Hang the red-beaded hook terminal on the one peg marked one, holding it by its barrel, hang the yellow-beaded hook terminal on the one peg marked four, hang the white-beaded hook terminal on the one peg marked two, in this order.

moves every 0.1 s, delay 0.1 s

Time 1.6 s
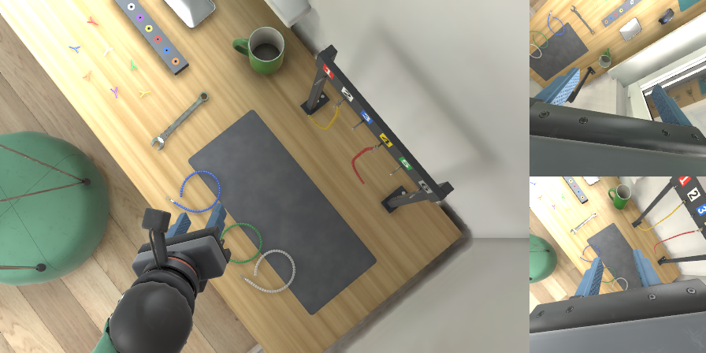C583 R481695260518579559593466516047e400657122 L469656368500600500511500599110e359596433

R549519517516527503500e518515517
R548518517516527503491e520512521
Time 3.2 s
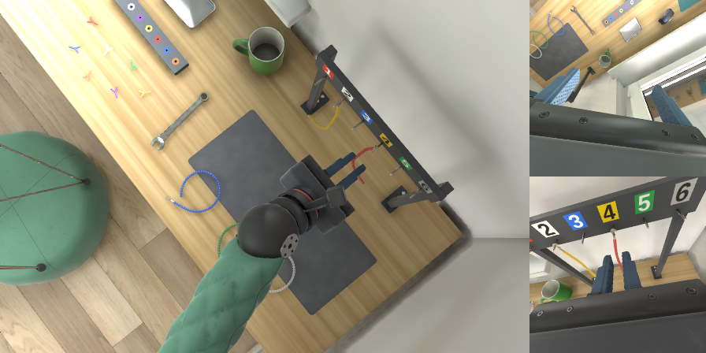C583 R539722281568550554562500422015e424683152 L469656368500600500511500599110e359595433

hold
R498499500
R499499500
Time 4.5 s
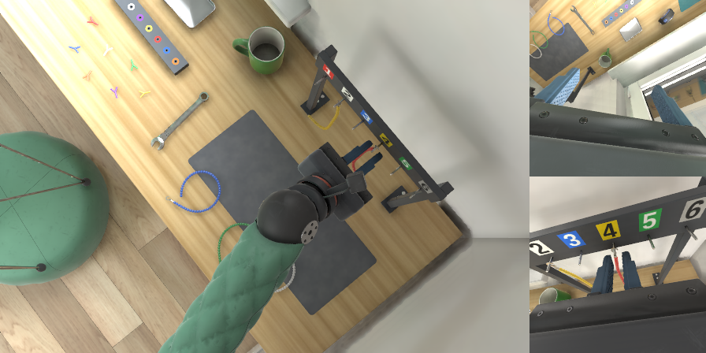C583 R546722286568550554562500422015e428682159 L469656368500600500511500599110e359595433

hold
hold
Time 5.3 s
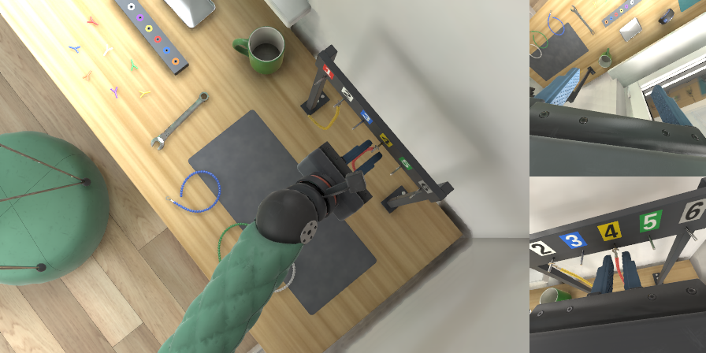C583 R546722287568550554562500422015e428682159 L469656368500600500511500599110e359595433

hold
hold
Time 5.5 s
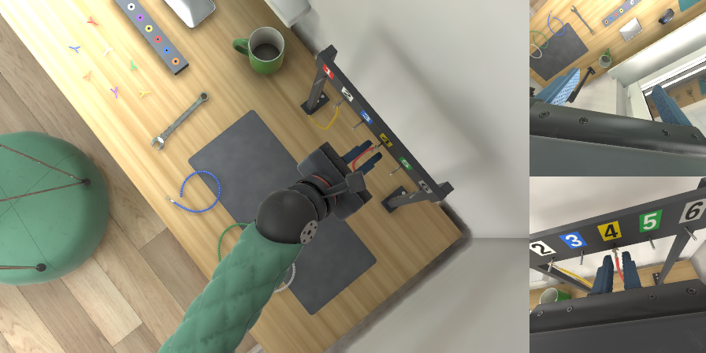C583 R546722286568550554562500422015e428682159 L469656368500600500511500599110e359595433

R498499499
R498499499500500500496
hold
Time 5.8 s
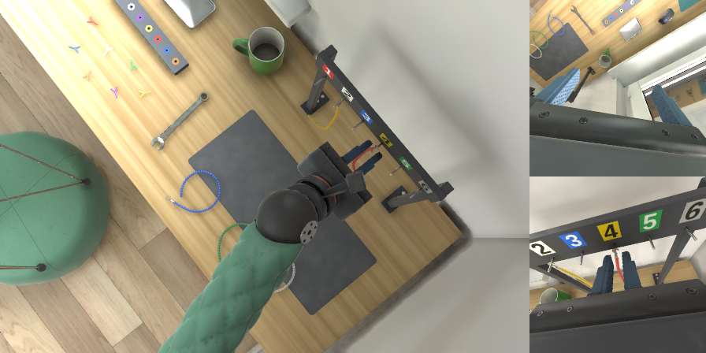C583 R546722286568550554562500422015e428682159 L469656368500600500511500599110e359595433

R498499500500500500497
hold
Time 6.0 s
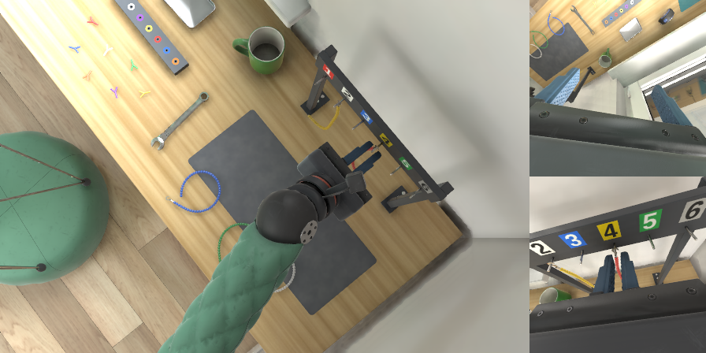C583 R546722286568550554562500422011e428682159 L469656368500600500511500599110e359595433

R499499499500500499497
hold
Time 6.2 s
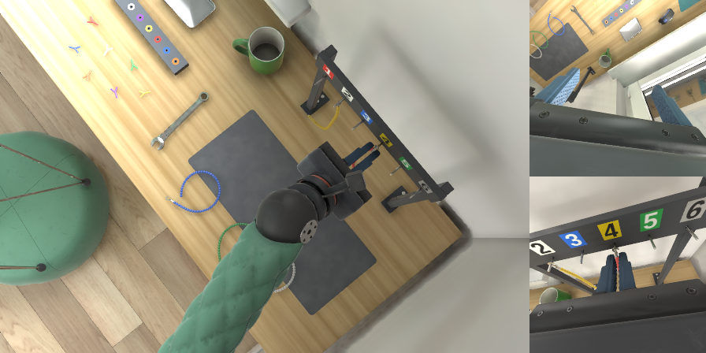C583 R546722287568550554562500422006e428682159 L469656368500600500511500599110e359595433

hold
hold
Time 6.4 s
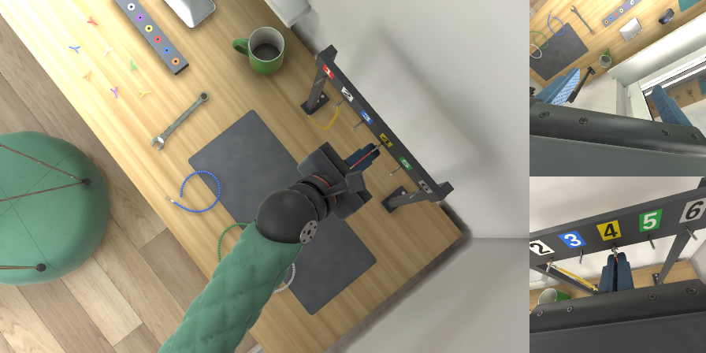C583 R546722286568550554562500422003e428682159 L469656368500600500511500599110e359595433

hold
R498499499500500500506
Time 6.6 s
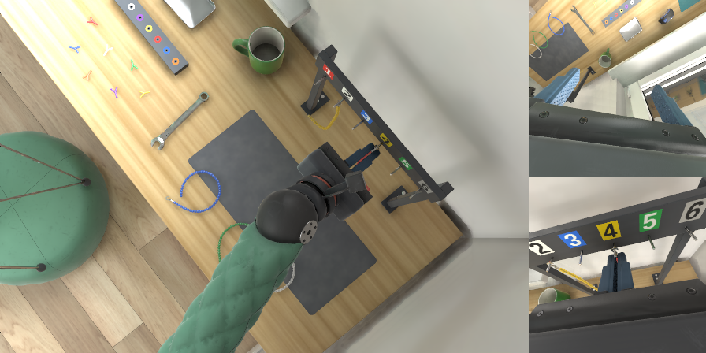C583 R546722286568550554562500422003e428682159 L469656368500600500511500599110e359595433

hold
hold
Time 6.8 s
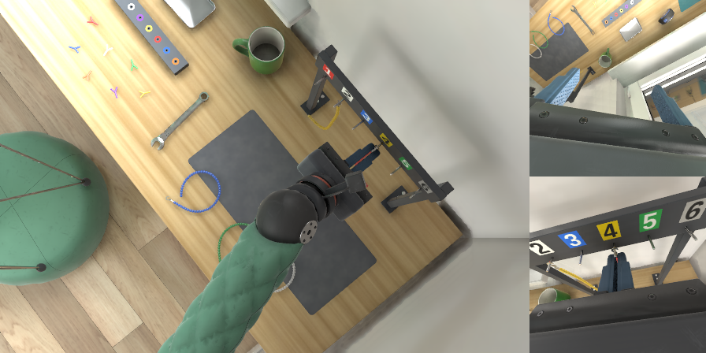C583 R546722286568550554562500422003e428682159 L469656368500600500511500599110e359595433

hold
hold
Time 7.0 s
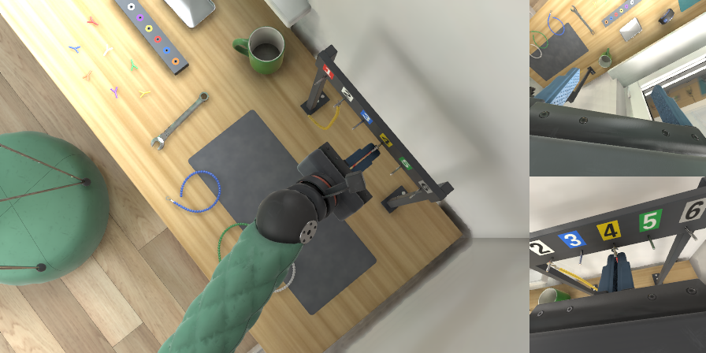C583 R546722286568550554562500422003e428682159 L469656368500600500511500599110e359595433

hold
hold
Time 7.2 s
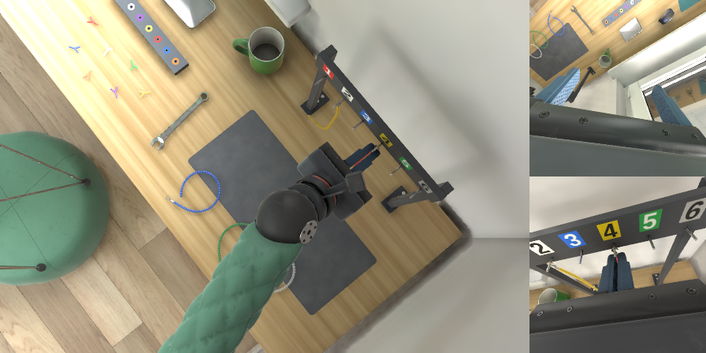C583 R546722286568550554562500422003e428682159 L469656368500600500511500599110e359595433

hold
R497498499
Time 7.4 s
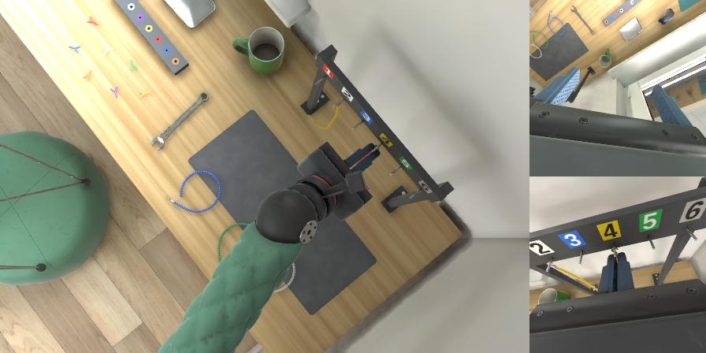C583 R546722286568550554562500422003e428682159 L469656368500600500511500599110e359595433

R497497499
R496497498
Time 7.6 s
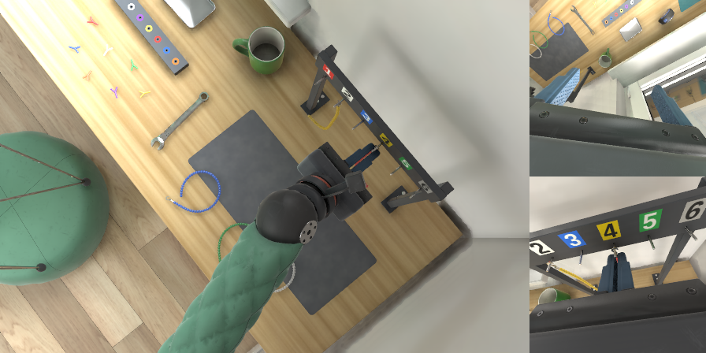C583 R546722286568550554562500422003e427682159 L469656368500600500511500599110e359595433

R495497497
R494497495
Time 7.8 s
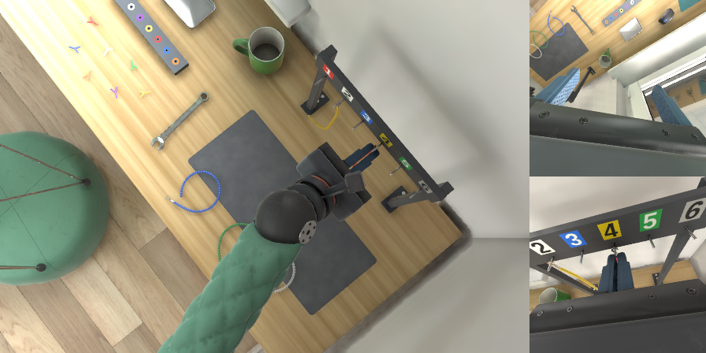C583 R546722286568550554562500422003e427682159 L469656368500600500511500599110e359595433

R493497494
R492498494
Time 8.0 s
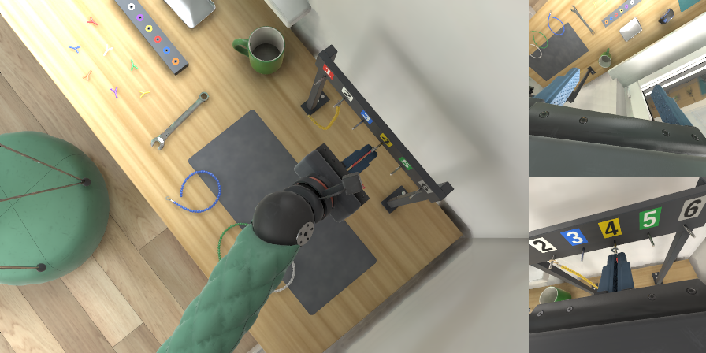C583 R545722286568550554562500422003e427682158 L469656368500600500511500599110e359595433

R492498494
R491497494
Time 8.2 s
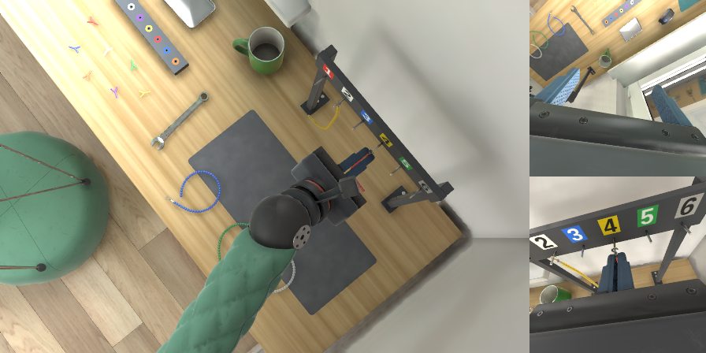C583 R543722284568550554562500422003e426682156 L469656368500600500511500599110e359595433

R490497494
R488497499
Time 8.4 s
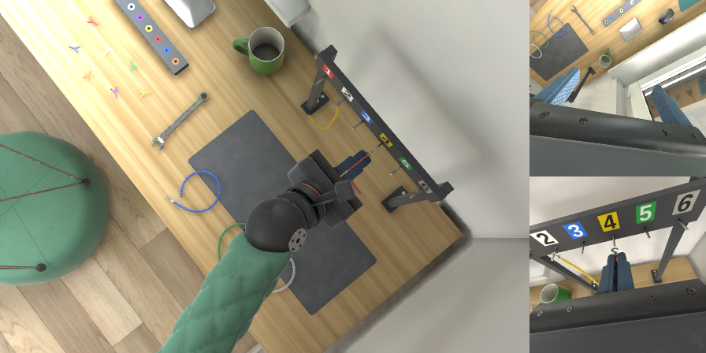C583 R542721283568550554562500422003e425683154 L469656368500600500511500599110e359595433

R486497506
R479498518e505502510
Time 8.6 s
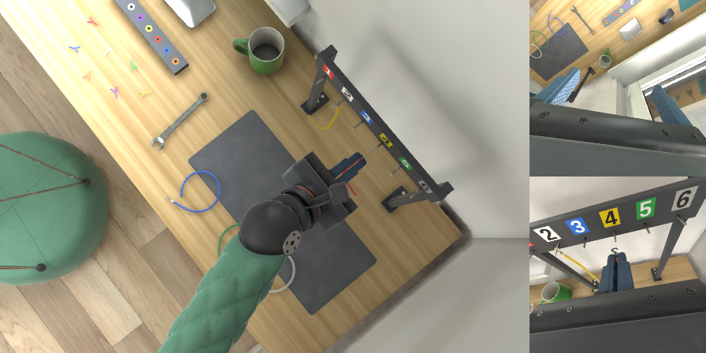C583 R540721283568550554562500422003e424683153 L469656368500600500511500599110e359595433

R473498528e506505513
R470498533
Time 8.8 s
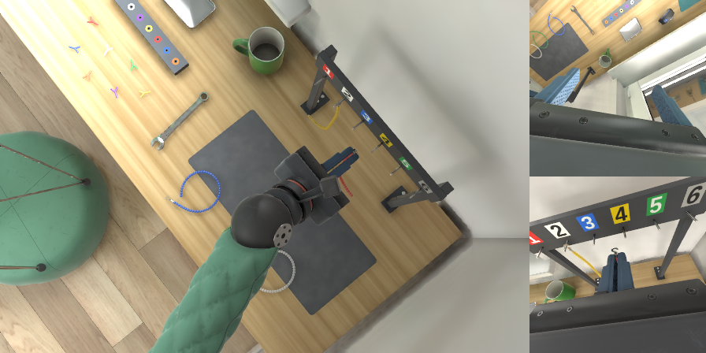C583 R536721286568550554562500422003e425683153 L469656368500600500511500599110e359595433

R471499533
R471499534
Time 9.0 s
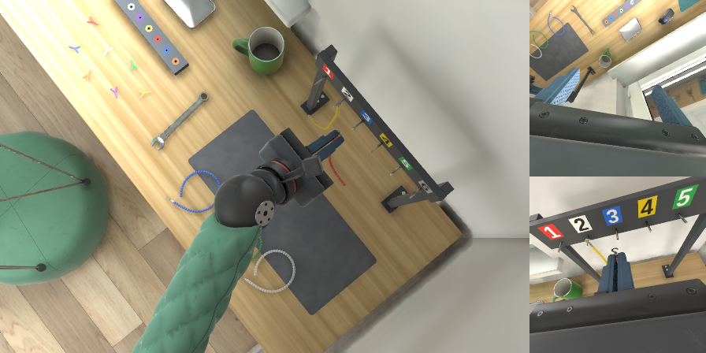C583 R530721293568550554562500422003e426685156 L469656368500600500511500599110e359595433

R474498532e509508522
R481499527e509504522
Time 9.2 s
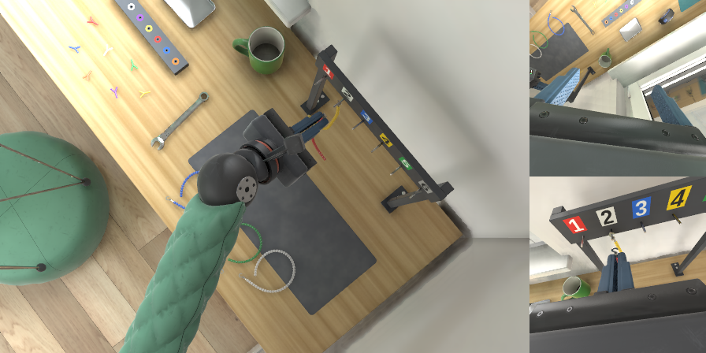C583 R524721301568550554562500422003e427688159 L469656368500600500511500599110e359595433

R490499520
R497500511
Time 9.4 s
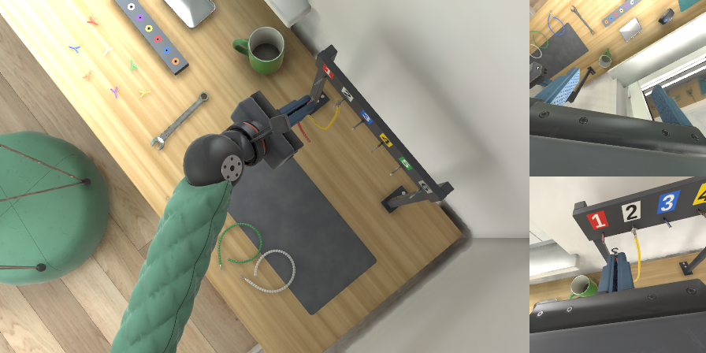C583 R519721308568550554562500422003e429689163 L469656368500600500511500599110e359595433

R500499505
hold
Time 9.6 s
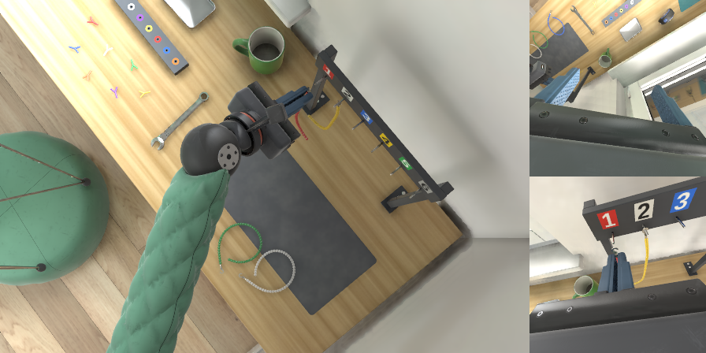C583 R519721311568550554562500422003e430689165 L469656368500600500511500599110e359595433

R499498499
hold
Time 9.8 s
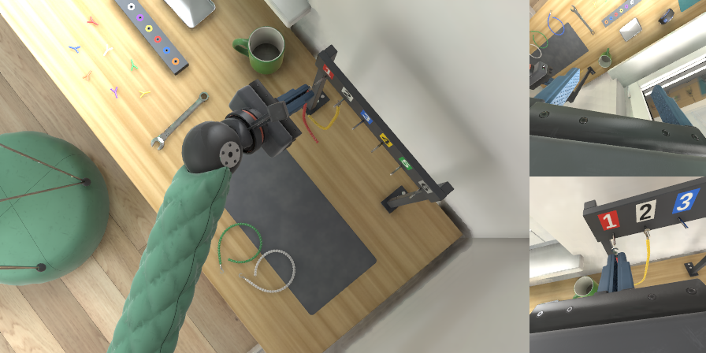C583 R519721311568550554562500422003e430690166 L469656368500600500511500599110e359595433

hold
hold
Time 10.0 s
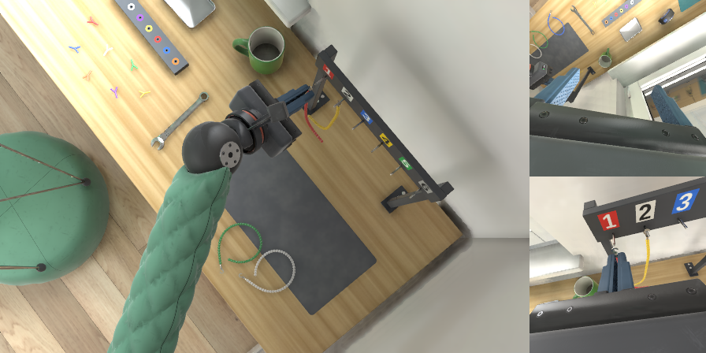C583 R519721311568550554562500422003e430690166 L469656368500600500511500599110e359595433

hold
hold
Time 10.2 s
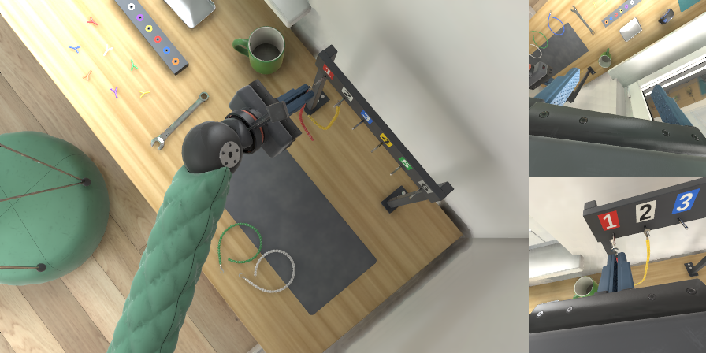C583 R519721311568550554562500422003e430690166 L469656368500600500511500599110e359595433

R500498500
R501498501
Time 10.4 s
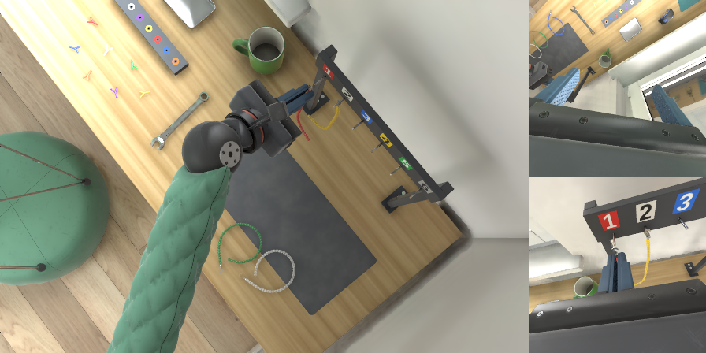C583 R519721311568550554562500422003e430690166 L469656368500600500511500599110e359595433

R502499502
R502499502
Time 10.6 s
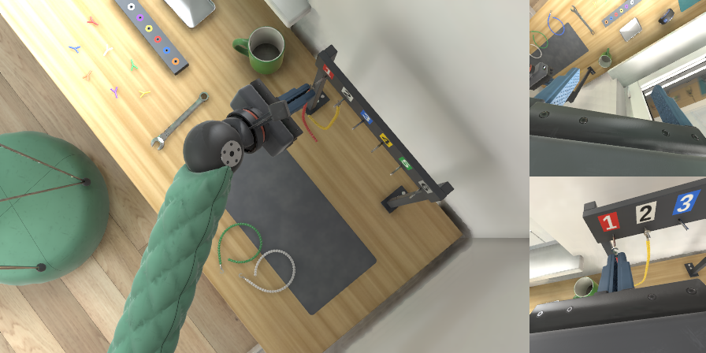C583 R520721312568550554562500422003e430689166 L469656368500600500511500599110e359595433

R503499503
R504499504
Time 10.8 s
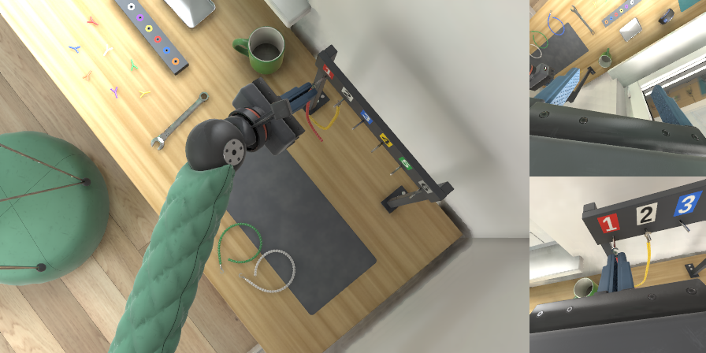C583 R521722312568550554562500422003e430690167 L469656368500600500511500599110e359595433

R504500504
R503500503
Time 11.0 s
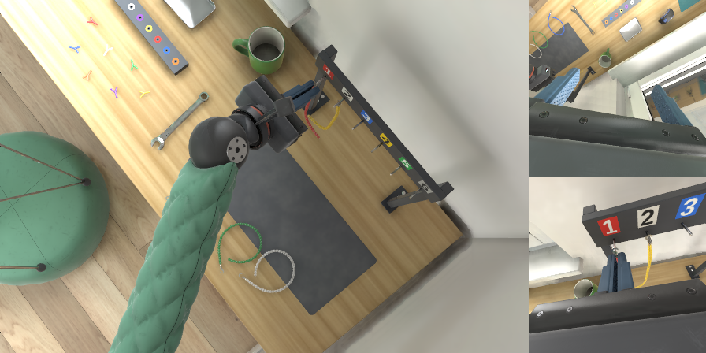C583 R522722313568550554562500422003e431690169 L469656368500600500511500599110e359595433

R502499501
R501499500
